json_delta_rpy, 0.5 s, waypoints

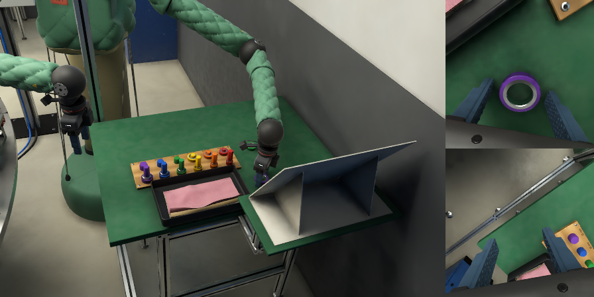R 776 136 1012, 0 0 -100, -99 12 0, 59. L 701 723 795, 0 0 -100, -88 48 0, 69. Base. Camera 1693 437 1771, -76 10 -64, 7 99 7

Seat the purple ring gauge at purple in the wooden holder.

{"right": {"position": {"x": 0.0, "y": 0.1, "z": 0.1}}, "left": {"position": {"x": -0.8, "y": -0.1, "z": 0.0}, "grip": 0.52}}
